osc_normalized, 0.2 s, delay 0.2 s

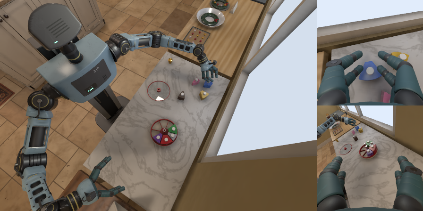R 535 -239 298, 16 84 -53, 89 -36 -30, 112, tips 19 -66 131, 19 66 131, -19 66 131, -19 -66 131. L 565 589 102, 78 -7 -63, -8 -100 0, 31, tips 19 24 131, 19 -23 131, -19 -23 131, -19 24 131. Base. Camera 647 -96 946, -25 30 -92, 75 66 1

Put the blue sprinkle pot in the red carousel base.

[0.000, 0.000, 0.000, 0.000, 0.000, 0.000, -1.00, 0.000, 0.000, 0.000, 0.000, 0.000, 0.000, 0.000, 0.000, 0.000, 0.000, 0.000, 0.000, -0.001, 0.001, -0.072, 0.000, 0.000, 0.000, 0.67, 0.000, -0.015, 0.000, 0.000, 0.010, 0.000, 0.000, 0.015, 0.000, 0.000, -0.012, 0.000, 0.000, 0.000, 0.000]
